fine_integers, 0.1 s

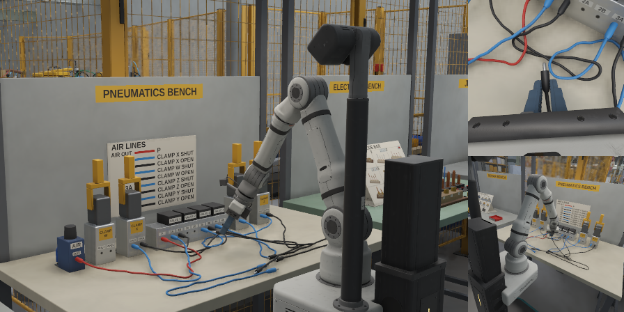R 553 36 83, 40 30 -87, 60 -80 0, 12. Base. Camera -955 1321 633, 74 -65 -15, -66 -75 0
55297,3576,8346,-27409,-9154,-7308,1224,0,0,0

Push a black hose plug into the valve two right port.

58066,3169,8418,-28456,-6832,-7713,0,15,0,0
